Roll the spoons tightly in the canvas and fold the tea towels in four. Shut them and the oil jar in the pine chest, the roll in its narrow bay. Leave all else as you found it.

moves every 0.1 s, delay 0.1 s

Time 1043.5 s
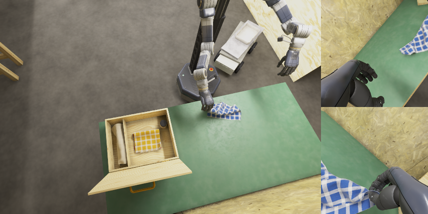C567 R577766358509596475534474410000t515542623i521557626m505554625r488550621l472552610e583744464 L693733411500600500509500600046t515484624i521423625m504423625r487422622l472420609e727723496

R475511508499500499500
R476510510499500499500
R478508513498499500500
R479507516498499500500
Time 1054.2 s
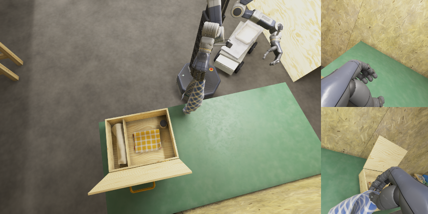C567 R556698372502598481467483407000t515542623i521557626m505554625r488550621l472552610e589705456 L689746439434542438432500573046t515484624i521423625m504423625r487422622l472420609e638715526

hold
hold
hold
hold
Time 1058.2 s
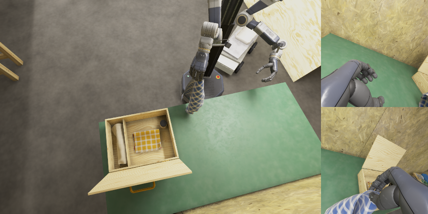C567 R554698372502598480465482408000t515542623i521557626m505554625r488550621l472552610e586707455 L668746406418542461457500590046t515484624i521423625m504423625r487422622l472420609e646715503

R518499500500496500500 B510505477
R519499499500496500500 B510505476
R519499498500495500500 B509505476
R518499499500495500500 B510505476
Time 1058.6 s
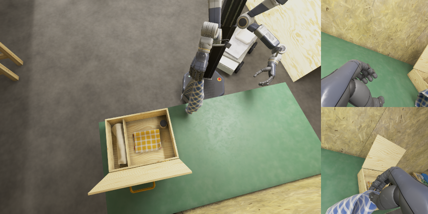C567 R554698373502598480465482408000t515542623i521557626m505554625r488550621l472552610e585708455 L662746399415542467464500593046t515484624i521423625m504423625r487422622l472420609e647715498

R519499500500495500500 B510505476
R520499499500495500500 B510505475
R520499498500495500500e508500501 B510505475
R520499499500495500500 B510505475
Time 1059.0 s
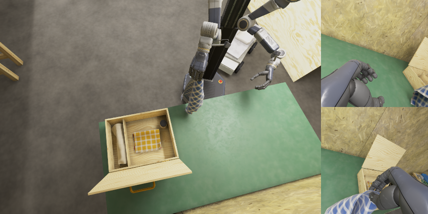C567 R553698373502598481465482408000t515542623i521557626m505554625r488550621l472552610e585708454 L655746393414542473470500595046t515484624i521423625m504423625r487422622l472420609e647715493

R519499499500495500500 B510505475
R520499499500495500500 B510506475
R520499499500495499500 B511506475
R520500499500495499500 B511505474
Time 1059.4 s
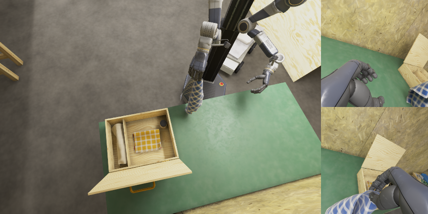C567 R553698373502598481465482408000t515542623i521557626m505554625r488550621l472552610e585708454 L647746386412542480478500598046t515484624i521423625m504423625r487422622l472420609e647715486

R520500499500495500500 B510505474
R519499499500496500500 B510505475
R519499499499496500500 B510505475
R520499499499495500500 B510505475
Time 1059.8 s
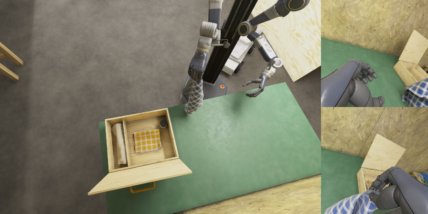C567 R552698373502598481465483408000t515542623i521557626m505554625r488550621l472552610e584709454 L639746381410542487485500599046t515484624i521423625m504423625r487422622l472420609e647715482

R519500499500495500500 B510506475
R520499499500495500500 B510506476
R519499498500495500500 B510505476
R519499498500495500500 B510505476
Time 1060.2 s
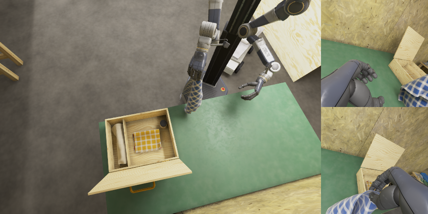C567 R552698373502598480464482408000t515542623i521557626m505554625r488550621l472552610e583709454 L630746376410542494494500600046t515484624i521423625m504423625r487422622l472420609e646715474

R518499499500496500500 B510505476
R518499499500496500500 B509505477
R518499499500495500500 B509505477
R518499500500495500500 B509505477
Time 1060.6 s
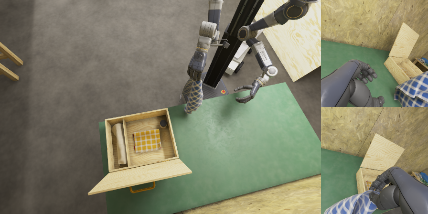C567 R552698373501598480464482408000t515542623i521557626m505554625r488550621l472552610e582710453 L621746372409542501501500600046t515484624i521423625m504423625r487422622l472420609e644715469

R518499499500496500500 B509504477
R518500499500496500500 B509504478
R517500499500496499500 B509505479
R516500499500496499500 B509505479
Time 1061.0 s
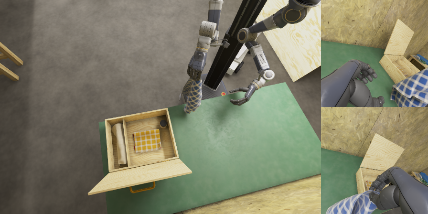C567 R551698373501598480464482408000t515542623i521557626m505554625r488550621l472552610e581710453 L614746369410542506507500600046t515484624i521423625m504423625r487422622l472420609e643715465

R516499499500496500500 B509504480
R516499499500496500500 B508504480
R515499499500496500500 B507504481
R515499500500496500500 B507504481
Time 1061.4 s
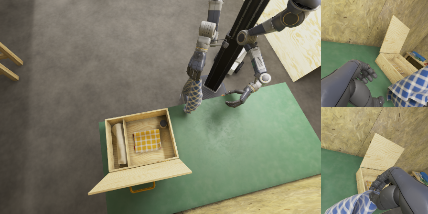C567 R551698373502598481463483409000t515542623i521557626m505554625r488550621l472552610e580711453 L606746366410542513514500599046t515484624i521423625m504423625r487422622l472420609e641715460

R515499500500497500500 B508504482
R514500499500497500500e507500500 B508504483
R513500498500497500500 B507504483
R512499499499497500500 B506503484
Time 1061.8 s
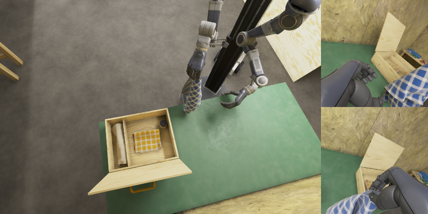C567 R551698373502598481463483409000t515542623i521557626m505554625r488550621l472552610e581711452 L599746364411542517519500598046t515484624i521423625m504423625r487422622l472420609e639715456

R512499500499497500500 B506503485
R512499501500497500500 B506503486
R511499500500497500500 B506503486
R510499499500497500500 B505503486
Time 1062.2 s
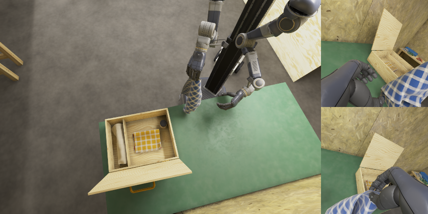C567 R550698374502598480463482409000t515542623i521557626m505554625r488550621l472552610e580711453 L594746363412542521523500597046t515484624i521423625m504423625r487422622l472420609e638715454

R510499499500498500500 B505503487
R510499500500498500500 B505502489
R509499500500498500500 B504502490
R508500501500498500500 B504502490
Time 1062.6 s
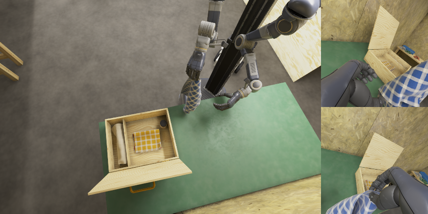C567 R550698374502598480463482409000t515542623i521557626m505554625r488550621l472552610e579711452 L589746362413542524527500596046t515484624i521423625m504423625r487422622l472420609e636715451

R508500501500498500500 B504502490
R507499500 B503502492
R505499500500499500500 B503502493
R506499501500499500500 B503501494
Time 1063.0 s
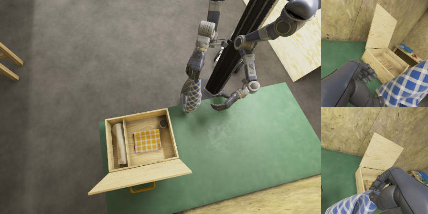C567 R550698374501598480463482409000t515542623i521557626m505554625r488550621l472552610e579711452 L585746362413542527530500596046t515484624i521423625m504423625r487422622l472420609e635715449

R505500501500499500500 L501499501 B502501494
R504500501500499500500 B501501495
R504499501 B501501496
B502501497
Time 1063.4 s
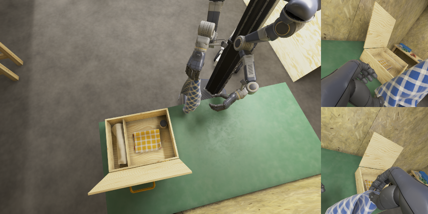C567 R550698374501598481463482409000t515542623i521557626m505554625r488550621l472552610e579711453 L583746362414542529531500595046t515484624i521423625m504423625r487422622l472420609e634715448

R502499501
R501500500500499500500
hold
R501499502
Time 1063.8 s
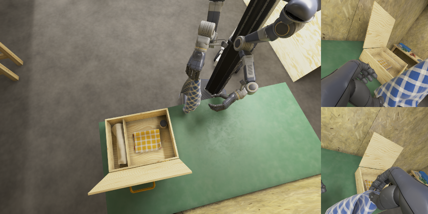C567 R550698374501598481463483409000t515542623i521557626m505554625r488550621l472552610e579711452 L582746361414542529532500595046t515484624i521423625m504423625r487422622l472420609e634715448

hold
hold
hold
hold
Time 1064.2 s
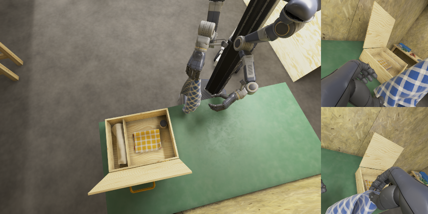C567 R550698374501598481463482409000t515542623i521557626m505554625r488550621l472552610e579711452 L582746362414542529532500595046t515484624i521423625m504423625r487422622l472420609e634715448

hold
hold
hold
hold
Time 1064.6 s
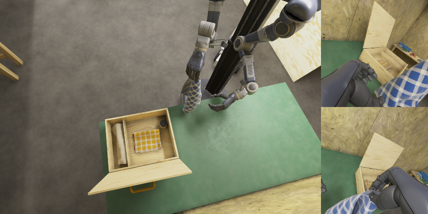C567 R550698374501598481463483409000t515542623i521557626m505554625r488550621l472552610e579711452 L582746361414542529532500595046t515484624i521423625m504423625r487422622l472420609e634715448

hold
hold
hold
hold
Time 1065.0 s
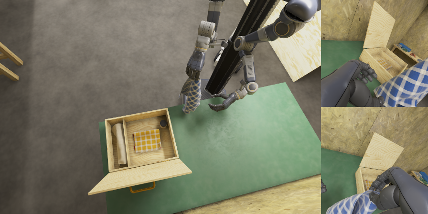C567 R550698374501598481463482409000t515542623i521557626m505554625r488550621l472552610e579711452 L582746361414542529532500595046t515484624i521423625m504423625r487422622l472420609e634715448

R501499501500503500500 L501500502498499500500t500498500i500501500m500501500r500502500l500502500
R501500501500506500500 L501500504497498501500t500493500i500503500m500502500r500503500l500503500
R502500501500508500500 L501500506495497502500t500497500m500503500l500502500
R502500501500511500500 L501501507493496502500t500494499i500503499r500503500l500503500
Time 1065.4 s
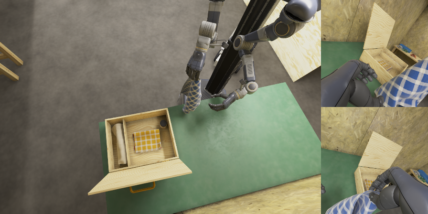C567 R550698374501598481459483410000t515542623i521557626m505554625r488550621l472552610e579712452 L582746362413542527530502595043t515482624i521424625m504424625r487424622l472422609e633714449

R502500500500512500500 L500502507493496502500t501500500i500502500m500503500
R501501500500512501500 L500502507493496502500t500495500i500503500m500501500r500503500l500503500
R501500500500512501500 L500502507493496503500t500500501m500502500
R502500500500512500500 L501502507493496503500t500495500m500502500r500502500l500502500
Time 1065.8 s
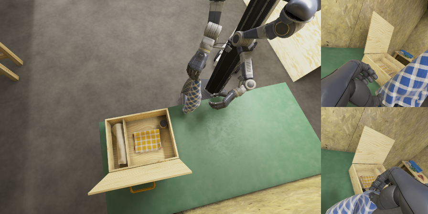C567 R550699373497598481445483419000t515542623i521557626m505554625r488550621l472552610e582712452 L582747364411542517524513596036t515478624i521427625m504427625r487427622l472425609e630711454

R502500500499512500500 L501501507493495502500t500501500i500501500m500503500
R502501500500513500500 L501501507493495502500i500501500
R502501500500513500500 L501502508493496502500
R502500500500512500500 L501502507493496502500
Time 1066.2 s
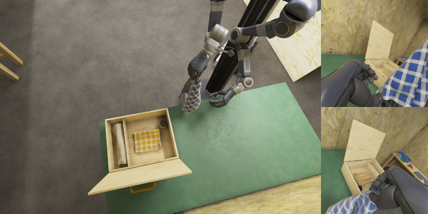C567 R550699373494598482430482431000t515542623i521557626m505554625r488550621l472552610e584711452 L582748366409540506517524596032t515476624i521429625m504429625r487429622l472427609e626707458

R502500500500512500500 L500502507493496503500
R501500500500512500500 L500502507493496503500
R502501500500512500500 L500502507493496502500
R502501500500512501500 L501501507493496502500
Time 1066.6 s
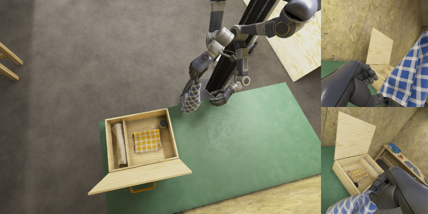C567 R551699372491598483419483445000t515542623i521557626m505554625r488550621l472552610e586710450 L582749369407537496510534593033t515477624i521430625m504430625r487429622l472427609e624704460

R502500500500512501500 L501502507493496502500
R502500500500512500500 L500502507493496502500
R502501500500512500500 L500502507494495503500
R501501499500512500500 L501502507493495503500
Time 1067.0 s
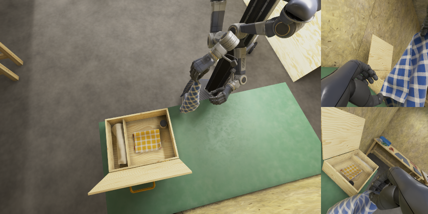C567 R551700372487598485409482463000t515542623i521557626m505554625r488550621l472552610e588707447 L582749371407533485502545589033t515477624i521430625m504430625r487429622l472427609e620701460

R501501500500512500500 L501502507493496502500
R502500500500512500500 L500502507493496502500
R502500500500512500500 L500502507493496503500
R501500500500512500500 L500502507493496503500
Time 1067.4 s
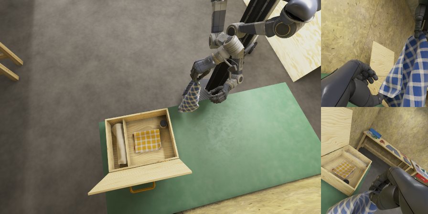C567 R551701372485598488404482478000t515543623i521557626m505553625r488550621l472552610e589705444 L582750373407528477495553584033t515477624i521430625m504430625r487429622l472427609e619701460

R501501500500512500500 L500502506493496502500
R502501500500513500500 L500502506493496502500
R502500500500513500500 L501502507493496502500
R501500499500512500500 L501502507493496502500
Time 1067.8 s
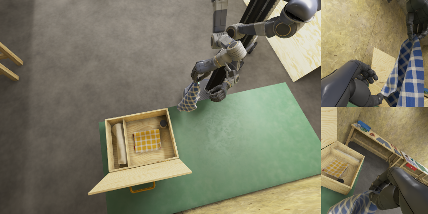C567 R552701371482598491402482496000t515543623i521557626m505553625r488550621l472552610e590701441 L582751375408522468488562578033t515477624i521430625m504430625r487429622l472427609e618701458

R501500500500512500500e509488491 L500502507493496502500
R501500500500511500500e513488492 L500502506493496502500e504505497
R502500500500509500500 L500501505495496502500e507505499
R502500501500507500500e507492495 L500501505496498502500e507504500
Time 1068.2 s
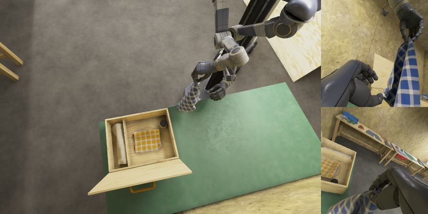C567 R552701371481598494403482514000t515543623i521557626m505553625r488550621l472552610e594696437 L582752377410516460481569570033t515477624i521430625m504430625r487429622l472427609e618703456

L501501503498499501500e504503499
R500500501
hold
hold
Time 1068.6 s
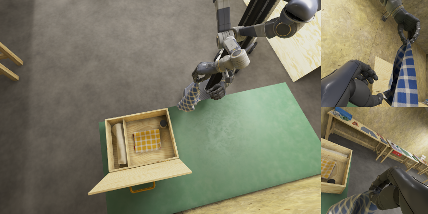C567 R552702370481598495404482520000t515543623i521557626m505553625r488550621l472552610e596694436 L582752378410513457478571567033t515477624i521430625m504430625r487429622l472427609e620704456

L500499501
hold
L500499502
L499499502
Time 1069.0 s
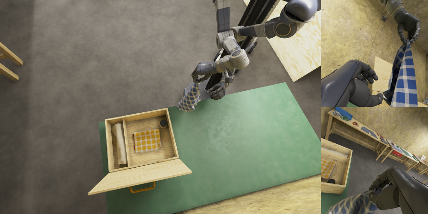C567 R552702370481598495404482520000t515543623i521557626m505553625r488550621l472552610e596694436 L582752378410513458479571567033t515477624i521430625m504430625r487429622l472427609e620704456

hold
hold
hold
R501499501
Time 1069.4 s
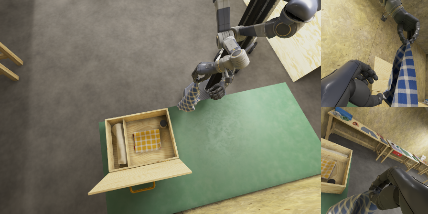C567 R552702370481598495404482520000t515543623i521557626m505553625r488550621l472552610e596694436 L582752378410513458479571567033t515477624i521430625m504430625r487429622l472427609e620704456

hold
hold
hold
hold
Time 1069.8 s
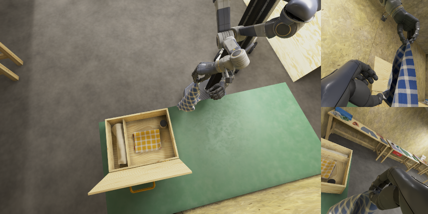C567 R552702370481598495404482520000t515543623i521557626m505553625r488550621l472552610e596694436 L582752378410513458479571567033t515477624i521430625m504430625r487429622l472427609e620704456

hold
hold
hold
hold
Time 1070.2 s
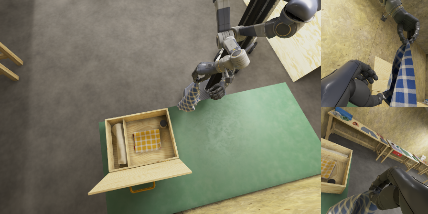C567 R552702370481598495404482520000t515543623i521557626m505553625r488550621l472552610e596694436 L582752378410513458479571567033t515477624i521430625m504430625r487429622l472427609e620704456

hold
hold
hold
hold
hold
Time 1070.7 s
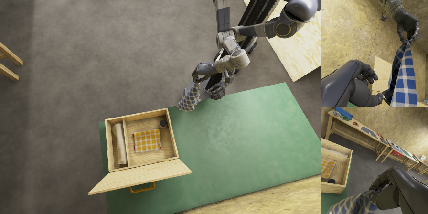C567 R552702370481598495404482520000t515543623i521557626m505553625r488550621l472552610e596694436 L582752378410513458479571567033t515477624i521430625m504430625r487429622l472427609e620704456

hold
hold
hold
hold
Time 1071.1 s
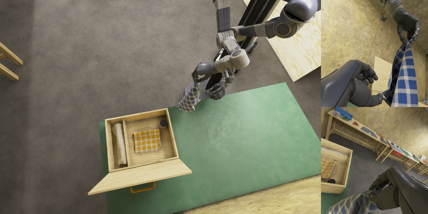C567 R552702370481598495404482520000t515543623i521557626m505553625r488550621l472552610e596694436 L582752378410513458479571567033t515477624i521430625m504430625r487429622l472427609e620704456

hold
hold
L497500499
L494501497500501499500
L491502495500502498500
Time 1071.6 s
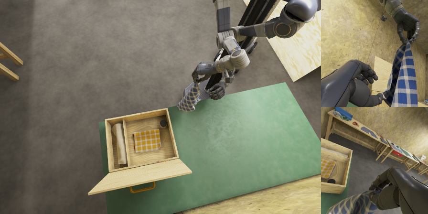C567 R552702370481598495404482520000t515543623i521557626m505553625r488550621l472552610e596694436 L581752378410513458479571567033t515477624i521430625m504430625r487429622l472427609e619704456

L488502493e504504497
L486502491500501498500e508506498
L487502491500502498500
L487501492500502498500
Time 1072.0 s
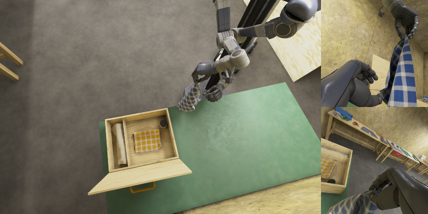C567 R552702370481598495404482520000t515543623i521557626m505553625r488550621l472552610e596694436 L575754374410516460483572568033t515477624i521430625m504430625r487429622l472427609e621706454

L487502492500501498500e503504495
L489502494500501498500e506505497
L493501497e506504498
L497500499e503502499
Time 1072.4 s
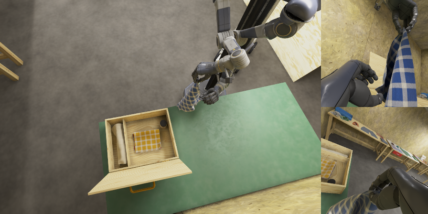C567 R552702370481598495404482520000t515543623i521557626m505553625r488550621l472552610e596694436 L570755371409518462486572568033t515477624i521430625m504430625r487429622l472427609e623708453

hold
L500499501
hold
hold
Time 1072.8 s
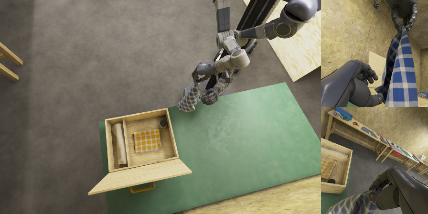C567 R552702370481598495404482520000t515543623i521557626m505553625r488550621l472552610e596694436 L569755370409518462486572568033t515477624i521430625m504430625r487429622l472427609e623709452

hold
L498500499t500498500i500501500m500501500r500502500l500502500
L494501498t500496500r500503500l500503500
L493501497t500497500i500502500m500503500
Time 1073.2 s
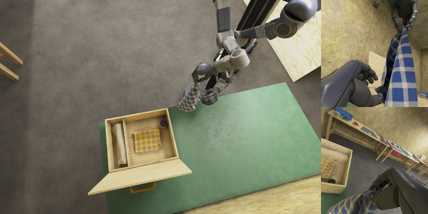C567 R552702370481598495404482520000t515543623i521557626m505553625r488550621l472552610e596694436 L568755370409518462486572568031t515476624i521430625m504430625r487430622l472428609e623709452

L492501498501500500500t500496499i500502500m500502500r500503500l500503500e503503497
L493501498t501489497i500506499m500504499e505504497
L493501499t500499500i500502500m500501500r500503500l500503500e504504496
L493500498t500497500i500501500m500501500e503504495
